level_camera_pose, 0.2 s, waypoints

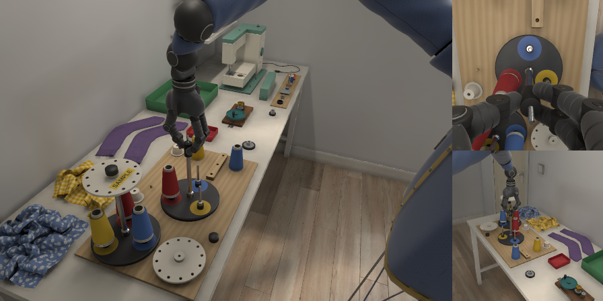R -96 523 753, 0 100 0, 91 0 -41, 11, tips 0 -18 175, 15 16 178, -15 17 178. Base. Camera 1503, 2 58 81, 100 -4 0
R476631438500600500591500459011t500500500i500500500m500500500 B500500500

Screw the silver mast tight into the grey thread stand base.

R476631438500600500567500426000t500511495i500489495m500488495
